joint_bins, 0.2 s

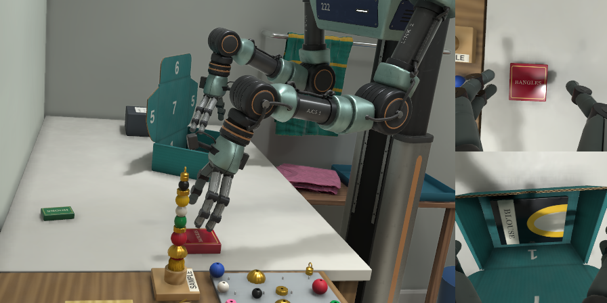R joints -15 -3 127 -5 -108 -47, 335 -238 914, 6 -4 -100, 72 70 2, 126, tips 0 -99 128, 12 99 131, -12 98 131. L joints 15 -1 85 4 -80 76, 575 214 874, 33 -8 -94, -24 -97 0, 101, tips 0 59 145, 12 -59 146, -12 -58 146. Torso joints 828. Base. Camera 1041 1107 1270, -48 -84 -27, -88 47 11

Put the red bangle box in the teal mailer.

128 128 128 128 128 128 255 128 128 128 128 128 128 128 128 128 128 128 126 128 131 128 204 128 128 128 128 128 128 128 128 128 128 128 128 128
